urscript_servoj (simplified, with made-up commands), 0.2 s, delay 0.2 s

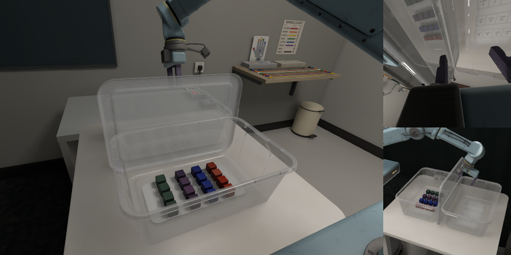R joints -2 61 14 54 -41 105 -110, 668 91 258, -36 1 -93, 93 -1 -36, 72. Torso joints 596. Base. Camera 100 298 441, 79 -37 -49, -39 -92 6
servoj([-0.0293, 1.0633, 0.2497, 0.9398, -0.7162, 1.8363, -1.9175])
rq_move(0)
set_torso([0.596])
set_base([0.000, 0.000, 0.0000])

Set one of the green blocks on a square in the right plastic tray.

servoj([-0.0284, 1.1782, 0.2517, 0.9365, -0.6775, 1.7111, -1.8526])
